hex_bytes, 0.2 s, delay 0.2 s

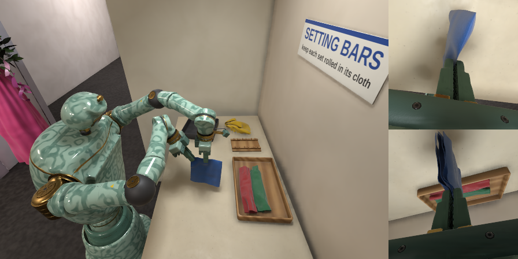R -45 600 639, 53 84 -6, 14 -2 99, 4. L 19 601 628, -1 100 -1, -13 -1 -99, 3. Base. Camera 786, -3 57 82, 100 5 0

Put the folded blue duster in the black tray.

8008007F8800800800D1E800800800800800800FC2800800800
